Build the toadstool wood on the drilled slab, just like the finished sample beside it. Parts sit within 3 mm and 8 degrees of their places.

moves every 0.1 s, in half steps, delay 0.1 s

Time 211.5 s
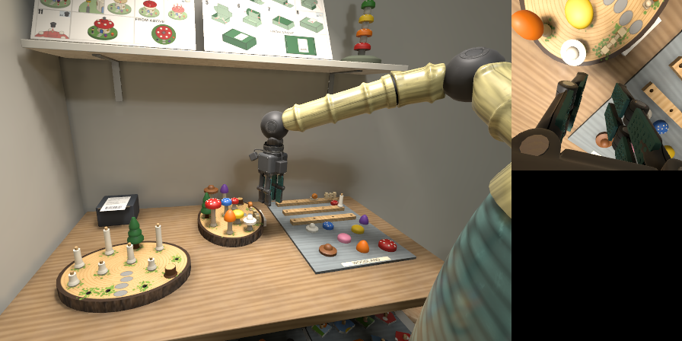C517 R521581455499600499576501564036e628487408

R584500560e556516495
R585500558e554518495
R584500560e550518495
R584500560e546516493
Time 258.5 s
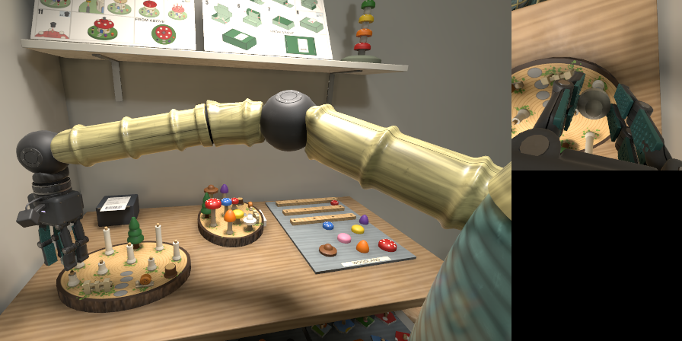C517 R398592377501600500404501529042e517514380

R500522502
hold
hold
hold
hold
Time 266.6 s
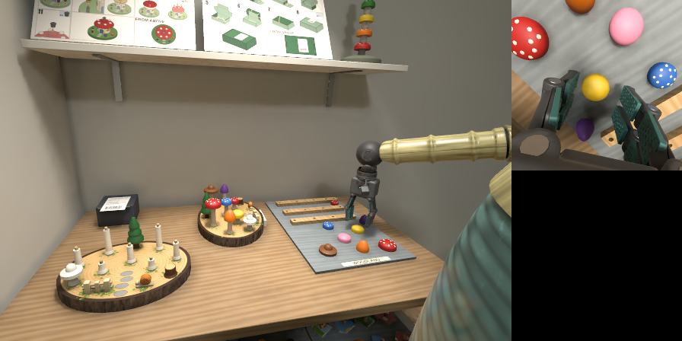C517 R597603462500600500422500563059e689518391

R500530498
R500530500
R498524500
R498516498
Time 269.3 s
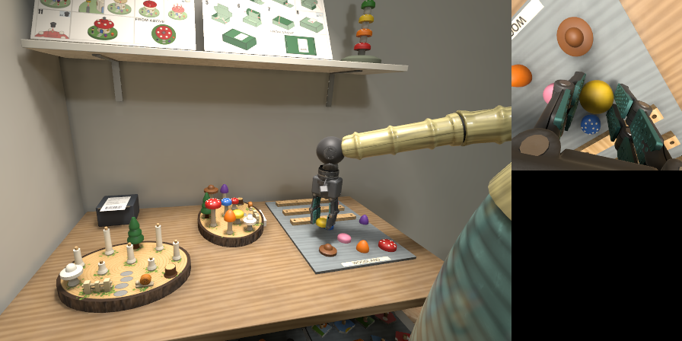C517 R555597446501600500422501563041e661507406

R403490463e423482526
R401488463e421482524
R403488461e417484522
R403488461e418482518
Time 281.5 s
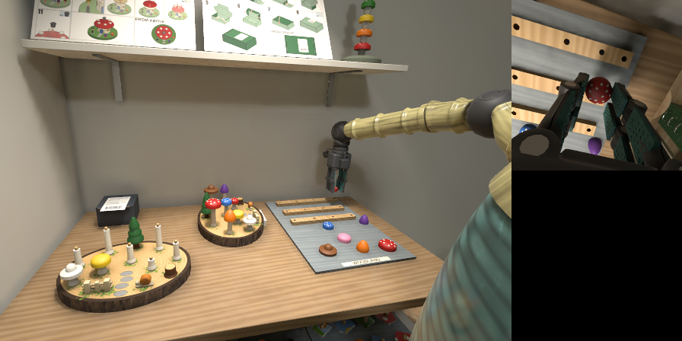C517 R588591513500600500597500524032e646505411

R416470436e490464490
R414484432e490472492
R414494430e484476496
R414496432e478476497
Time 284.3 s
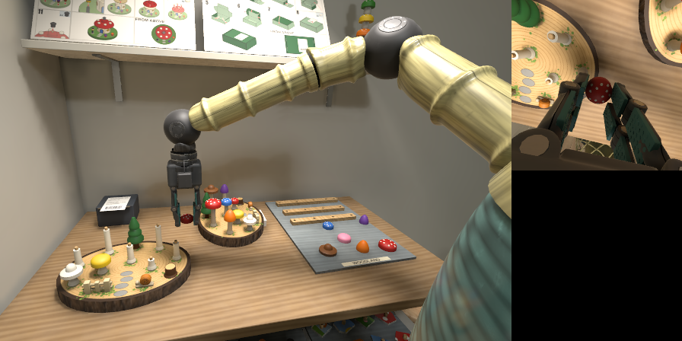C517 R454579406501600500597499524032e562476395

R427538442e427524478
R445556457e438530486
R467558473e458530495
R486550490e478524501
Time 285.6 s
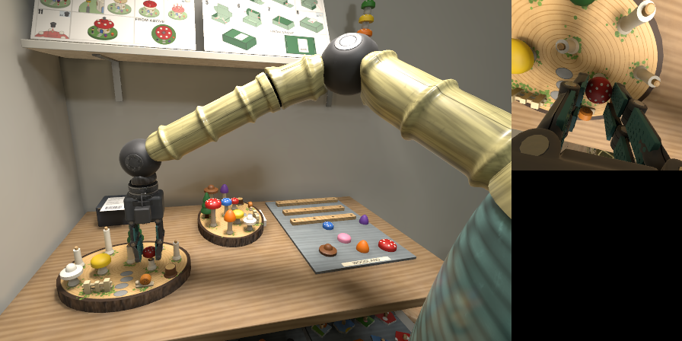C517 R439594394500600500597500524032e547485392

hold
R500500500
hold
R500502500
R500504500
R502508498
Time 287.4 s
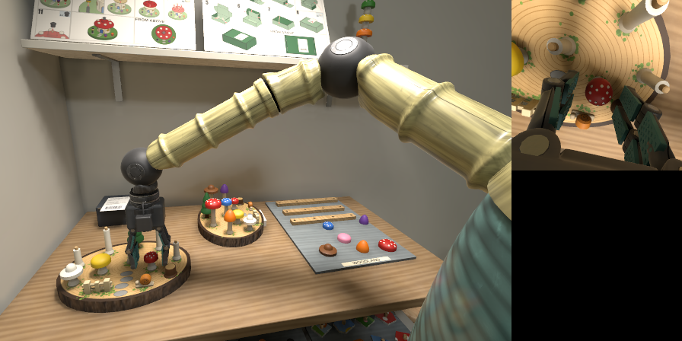C517 R439599394500600500597500524058e546486392

R502468500e512488500
R508446502e522476499
R522430505e536462497
R544428509e554454503
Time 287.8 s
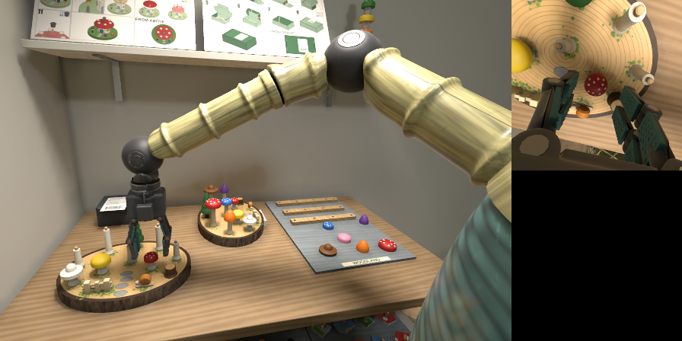C517 R442589395500600500597500524058e551481392

R572440518e576454510
R591462524e590460516
R601484525e592472518
R603500527e592480520
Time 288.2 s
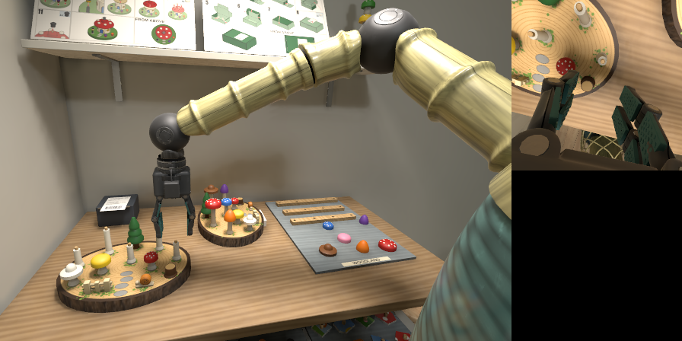C517 R460580399499600500597501524058e569472395

R605510527e592486518
R605512527e590488516
R605514527e590494514
R603512525e590496510
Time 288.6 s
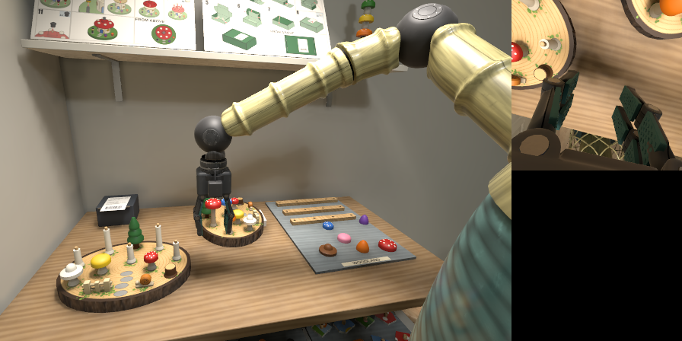C517 R483582405499600500597501524058e590469399

R603512525e592498508
R603512527e592500506
R603514527e592502502
R603514527e592504498
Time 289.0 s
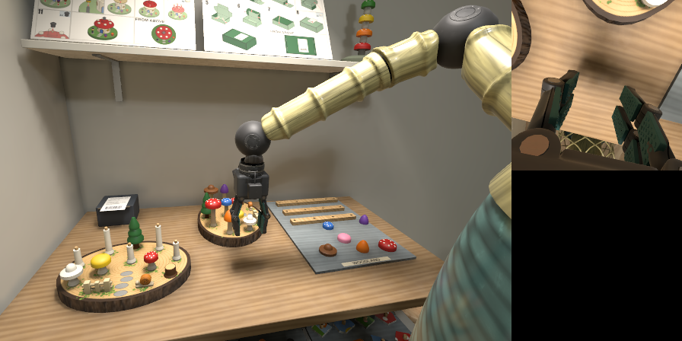C517 R506585411499600500597501524058e611469400

R603512525e594506496
R603512525e594510494
R603512527e594512490
R603512527e594516486
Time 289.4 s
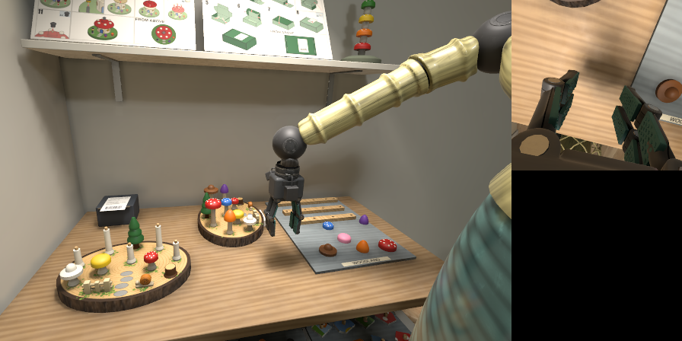C517 R529588417499600500597501524058e633472399

R603512525e594518484
R603512525e595520480
R603512527e591524478
R601512527e593526474
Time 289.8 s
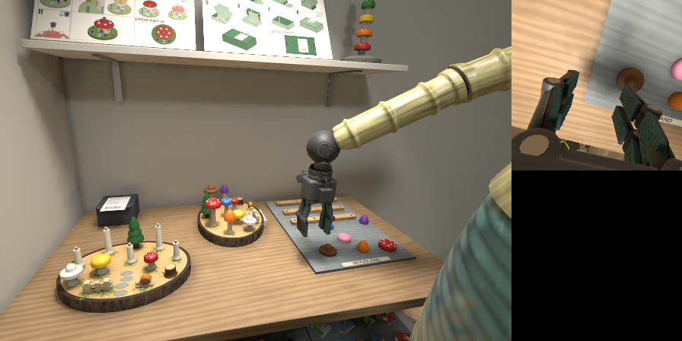C517 R552591423499600500597501524058e654476394

R603512527e593530470
R603512527e591536468
R603514527e589536464
R597518525e579536466
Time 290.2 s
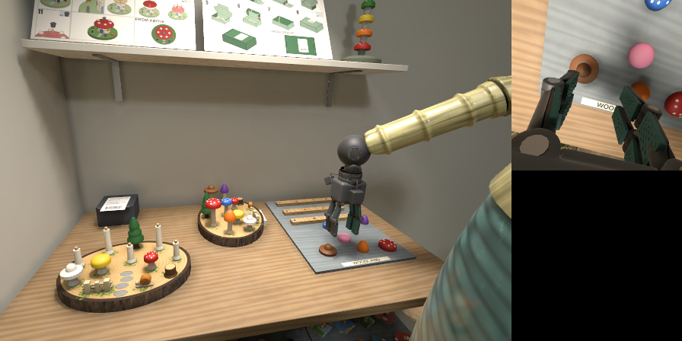C517 R575594429499600500597501524058e675484387

R587520522e569540470
R566522518
R540524511
R518520506
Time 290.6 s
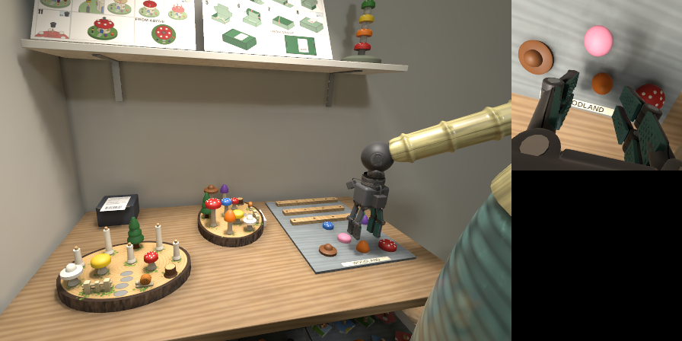C517 R590599432499600500597501524058e687492382

hold
hold
hold
hold
hold
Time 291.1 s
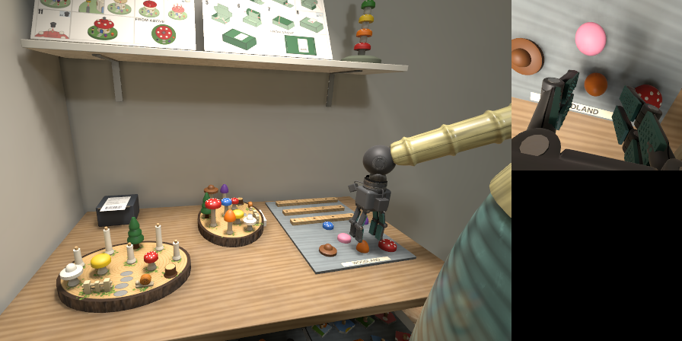C517 R590600433500600500597500524058e687492382

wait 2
R496512500
R494528500
R496538502e490514516
R498538500
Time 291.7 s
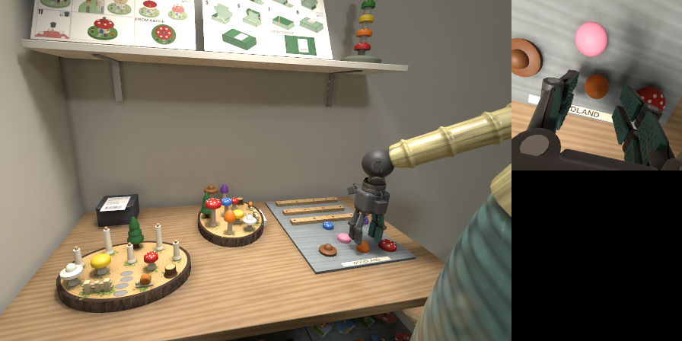C517 R590604433500600500597500524058e685493385

R500532498
R500520498
R500510500
hold
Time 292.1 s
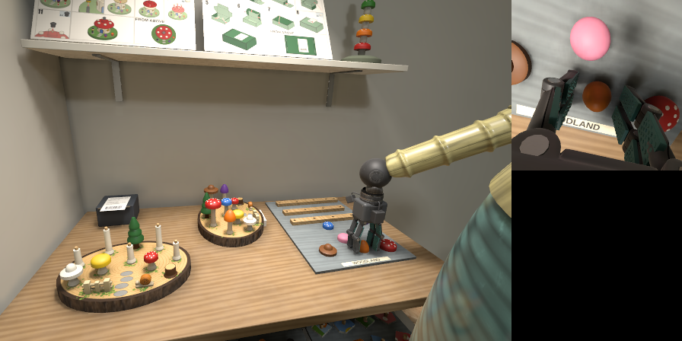C517 R590611433500600500597500524058e684495386

hold
R498498498
hold
hold
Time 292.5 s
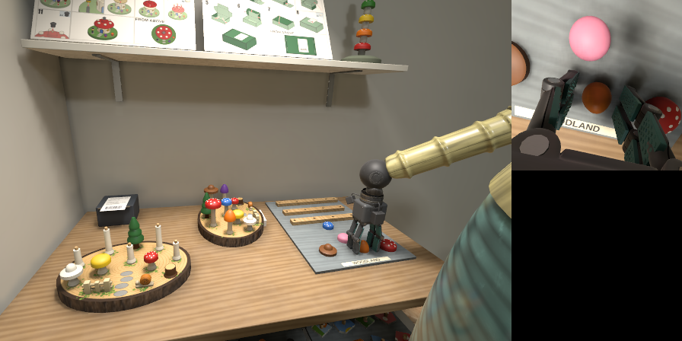C517 R590611433500600500597500524058e684494386

R500498500502500500460
R500498500500500500460
R498500498500500500460
R498500500500500500463
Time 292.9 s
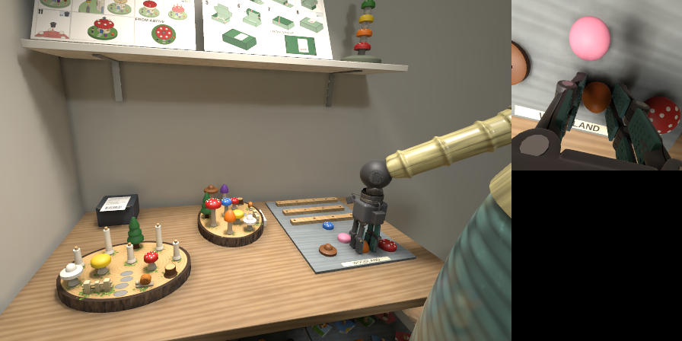C517 R590611433500600500597500524035e684494386

hold
hold
R496492498
R492474498
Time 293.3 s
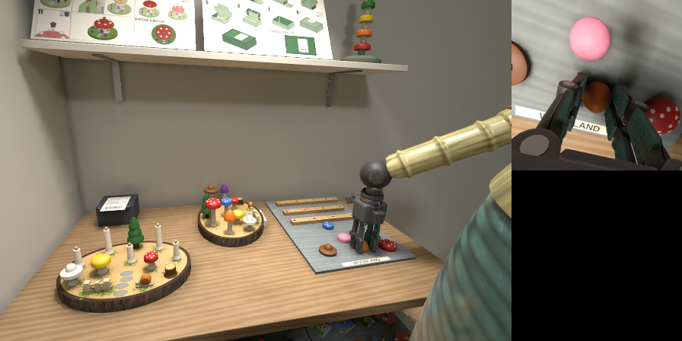C517 R590611433500600500597500524035e684494386

R474460495e488482500
R444456489e462472515
R418464484e435462528
R400472481e417458534
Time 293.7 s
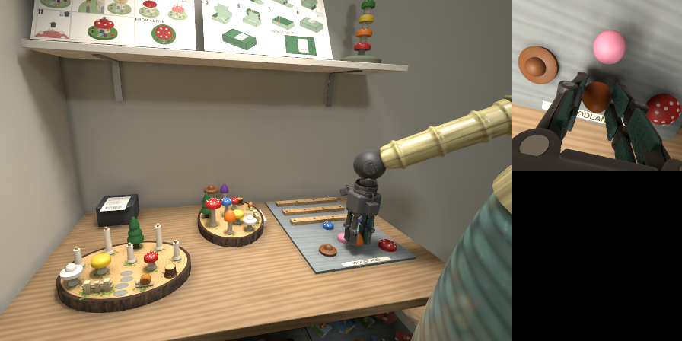C517 R579602431500600500597500524035e676488389

R393478479e411464536
R393484479e405470536
R392488481e403474534
R391488479e403478530
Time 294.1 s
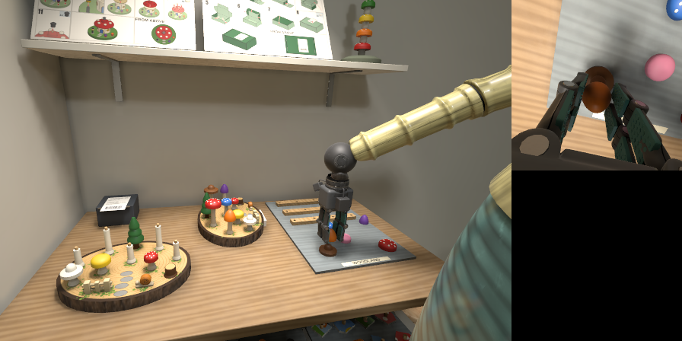C517 R558598427501600500597499524035e660482395

R393486479e403480526
R393488479e403484524
R392488481e403488520
R392488481e404490516
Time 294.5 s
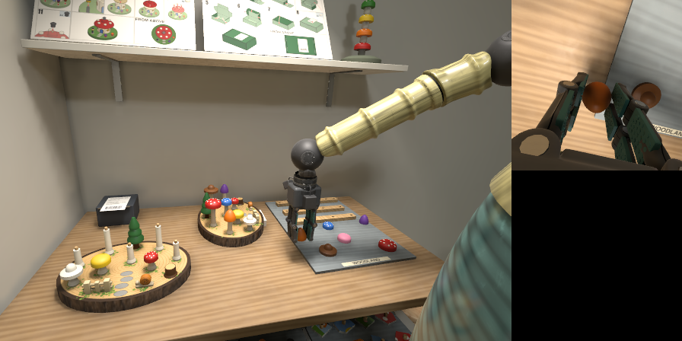C517 R532595422501600500597499524035e632476402

R392488481e404492512
R393488479e404496508
R393488479e406498506
R392486481e406502504
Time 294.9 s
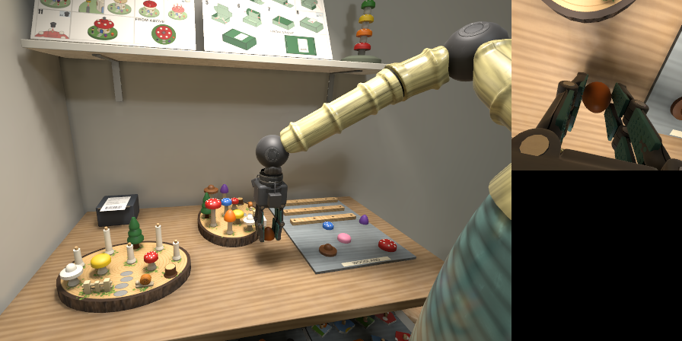C517 R508593417501600500597499524035e610475404

R392486481e406502500
R395490479e406506496
R394488481e408508494
R394488481e408512492
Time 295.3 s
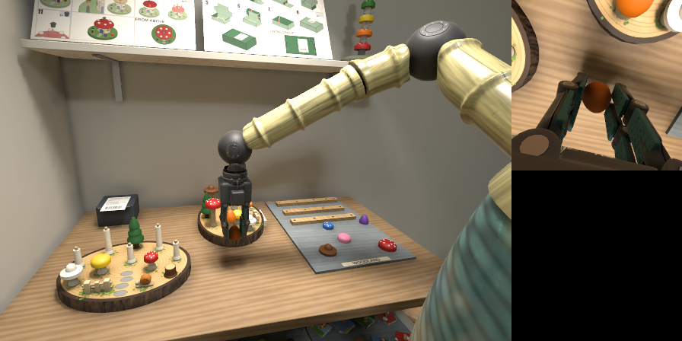C517 R484590413501600500597499524035e590476403

R392488481e408512488
R393488479e408514484
R393488479e410518482
R393488479e410522480
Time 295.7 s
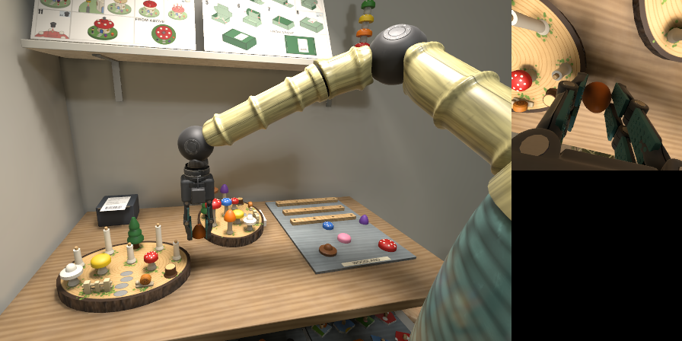C517 R461588409500600500597500524035e569479399

R394488481e411524478
R392488481e411526474
R392488481e409530470
R395488479e409532466
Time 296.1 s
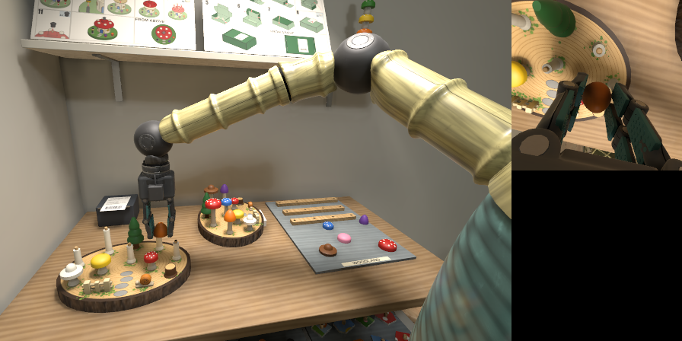C517 R437585405501600500597499524035e549486393

R395488479e411534462
R394490481e409540456
R392492481e407548452
R392494481e405554446
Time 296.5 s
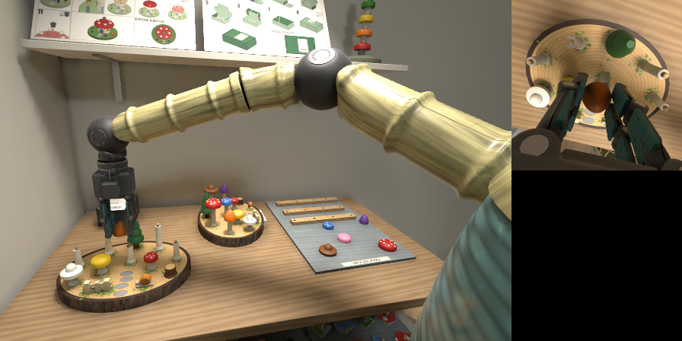C517 R413583400501600500597500524035e528495384

R398502481e407560442
R410516484e415566442
R434528490e437564456
R466534497e468554485
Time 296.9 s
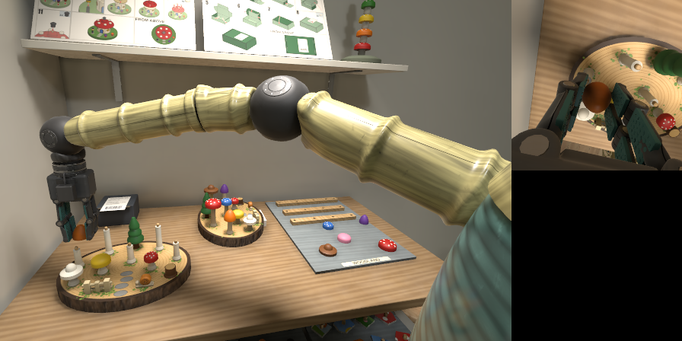C517 R394585396500600500597500524035e510510372

R490528502e492534504
Re502514508
R502500502500500500500
hold
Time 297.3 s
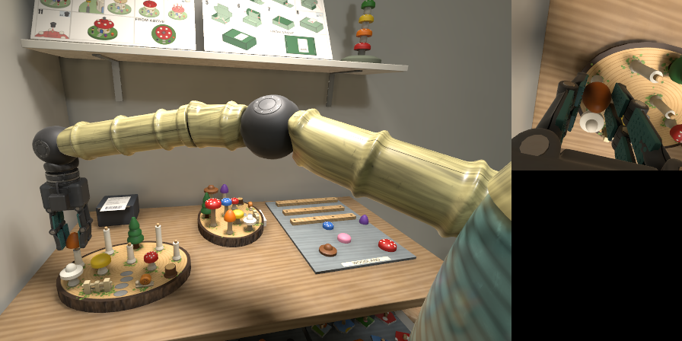C517 R392589396500600500597500524035e509515372

hold
hold
R502500500
hold
R502500500
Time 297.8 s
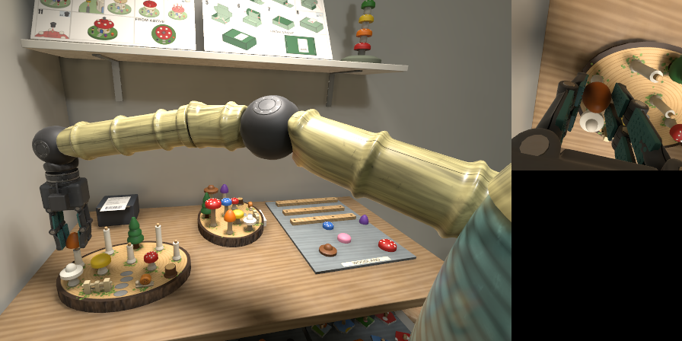C517 R393589396500600500597500524035e509514372

hold
hold
hold
R500502500
R500506500
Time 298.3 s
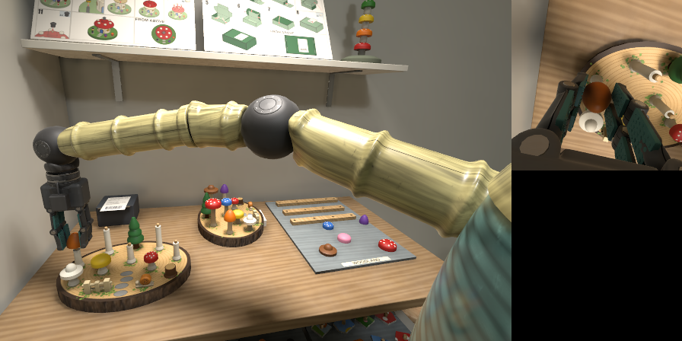C517 R393589397500600500597500524035e509514372

R500510500
R500512500
R500514500
R500514500
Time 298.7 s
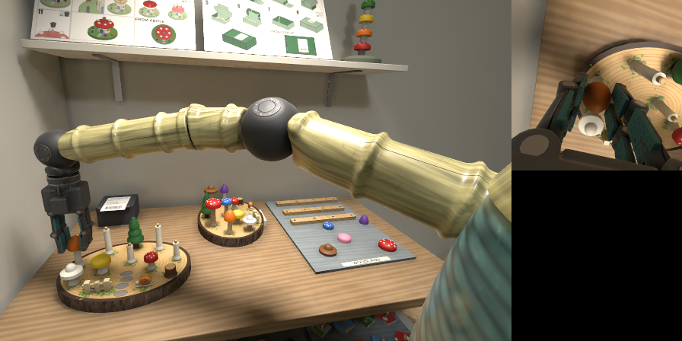C517 R393592397500600500597500524035e509516372

R500510500
hold
hold
R500506500500500500523
hold
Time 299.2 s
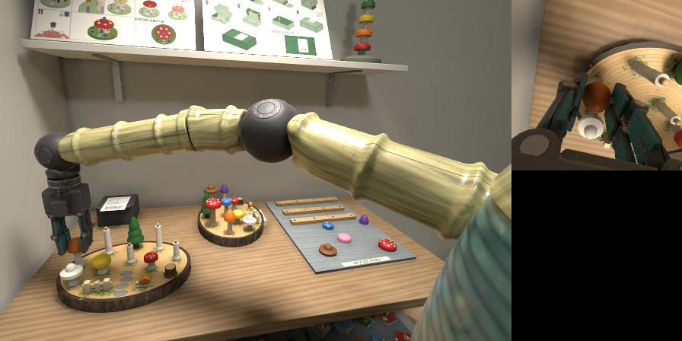C517 R393593397500600500597500524035e509516373

hold
hold
R502486498
R500468500
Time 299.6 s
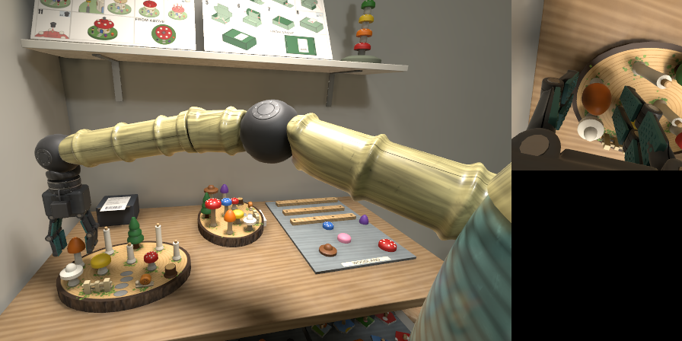C517 R393593397500600500597500524058e509516373

R502446502
R506426500
R528424511e532450519
R559438524e563440546
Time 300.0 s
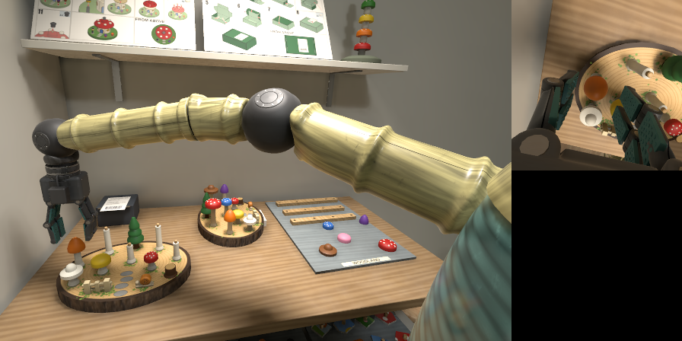C517 R394580397500600500597500524058e512507373

R587460536e584438562
R599480539e594446564
R599496539e594456560
R601506539e593464556
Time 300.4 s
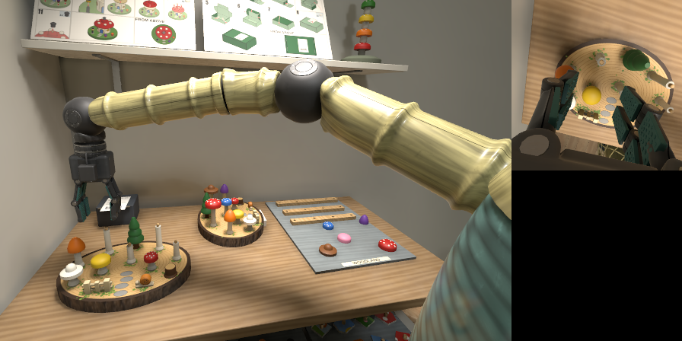C517 R412573404499600501597500524058e532494387

R601510539e593470550
R603512541e591476546
R601510539e589478540
R599510539e589482536
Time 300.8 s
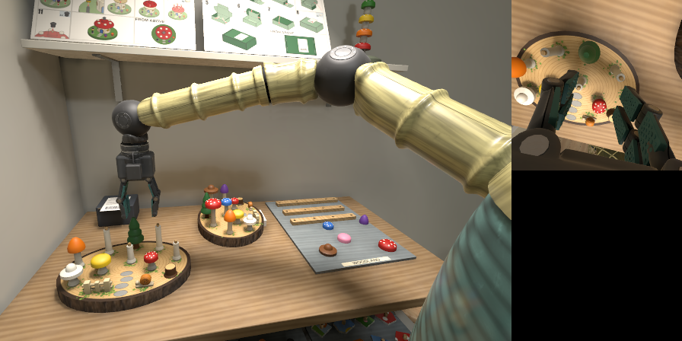C517 R434575413499600500597500524058e553488397

R599510539e589486534
R601510541e589488530
R599510539e587490526
R597510539e587492522
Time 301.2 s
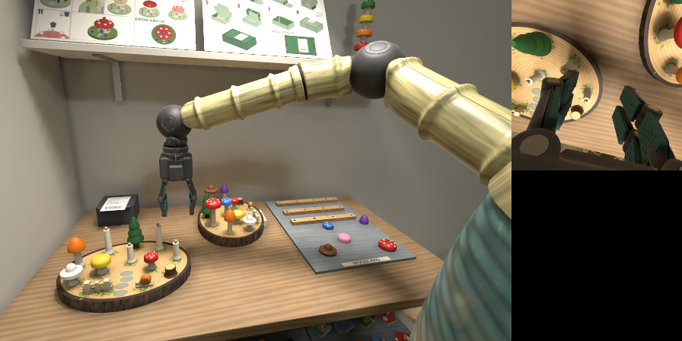C517 R456578422499600500597501524058e573485404

R599510539e588494520
R601510539e588496516
R599510539e588500514
R597510539e586500510
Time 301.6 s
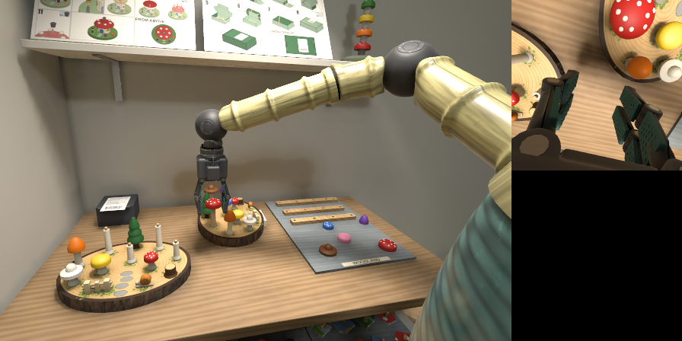C517 R478580430500600500597500524058e593484408

R597510539e586502508
R599510539e586504506
R599508537e584506502
R599510539e584508500
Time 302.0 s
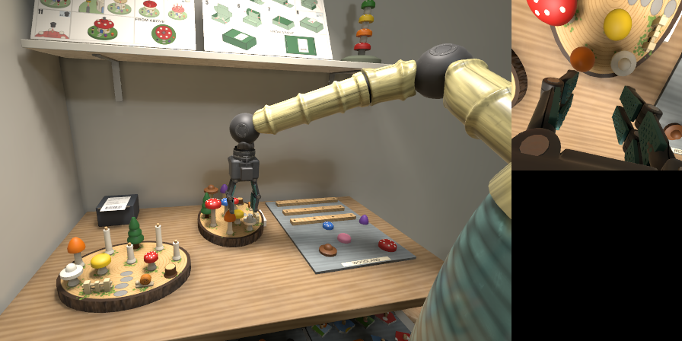C517 R500582439499600500597501524058e612485409

R597510539e582510498
R597510539e582510494
R599510539e580512492
R597508537e580514490
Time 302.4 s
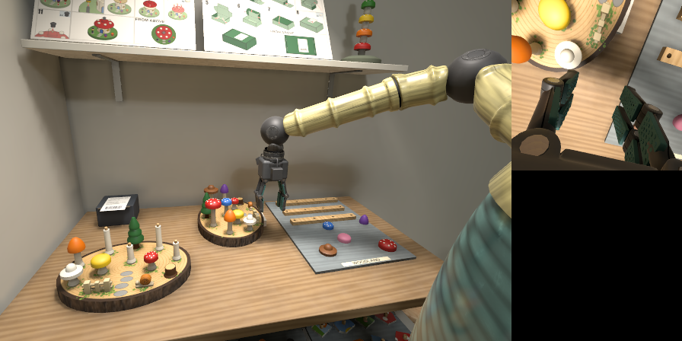C517 R522585448499600500597501524058e631488408

R597510537e578516488
R599510539e576518486
R599510539e574518484
R599512539e570520484
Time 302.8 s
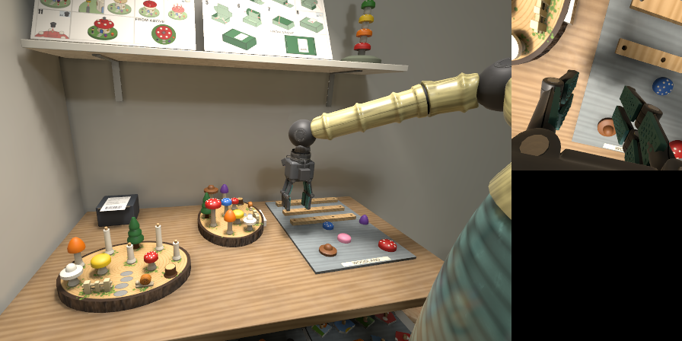C517 R541587455499600500597501524058e644491406

R597514539e564522484
R597520539e562526484
R583532532e552528487
R563548524e534528495
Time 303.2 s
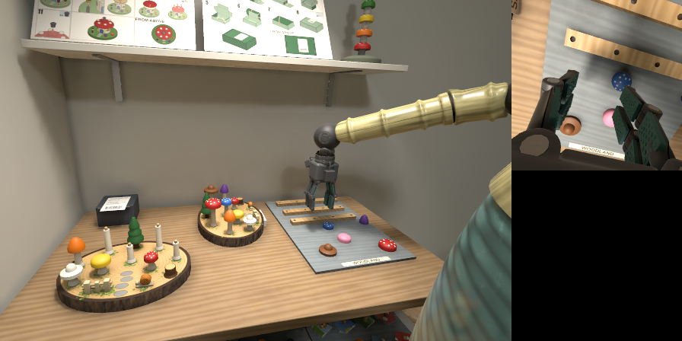C517 R565591465499600500597501524058e662498402

R536552513e516524500
R514544506e504518504
R502528500e496510506
R498512498e496504504
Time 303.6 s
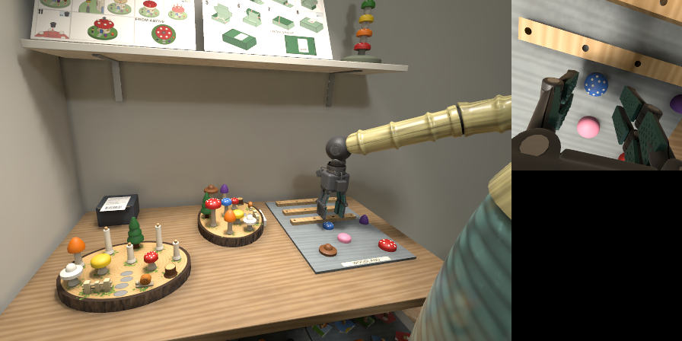C517 R572602467500600500597500524058e664502402

hold
hold
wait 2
R498498498
R496498498
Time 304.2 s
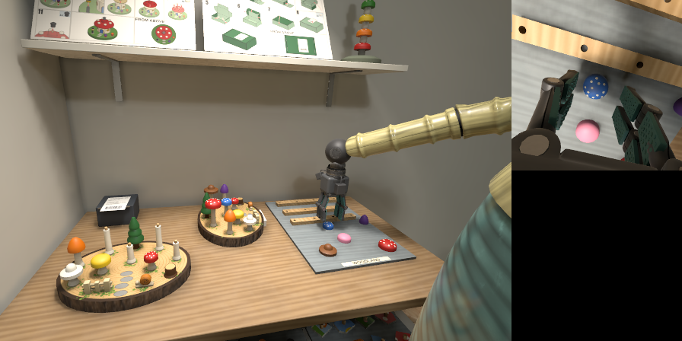C517 R572602467500600500597500524058e664502402

hold
hold
hold
R500510500
R500524500
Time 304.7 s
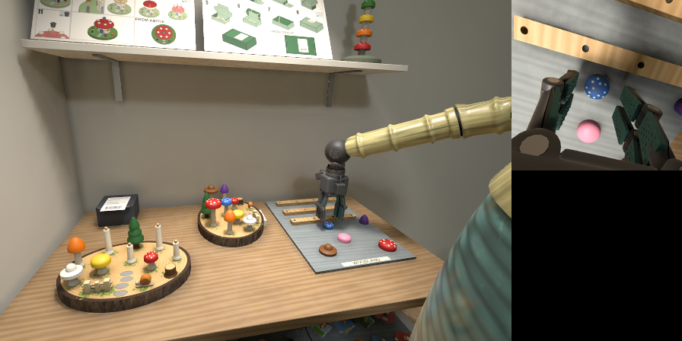C517 R572602467500600500597500524058e664502403

R500532500
R498530500
R498524500
R498516500
